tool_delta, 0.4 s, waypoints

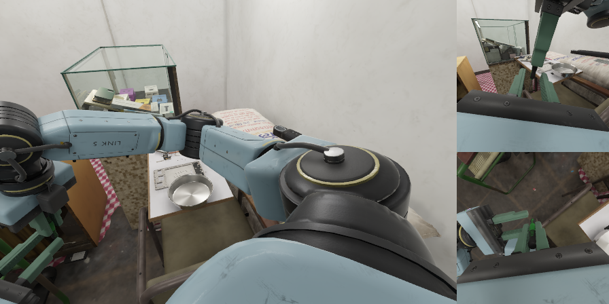R -341 329 231, -25 97 4, 18 1 98, 12. L -355 361 215, 18 0 98, 95 26 -17, 30. Camera 1235, 0 57 82, 100 0 0

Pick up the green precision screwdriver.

R489551488498498515488 L500501452500500500500
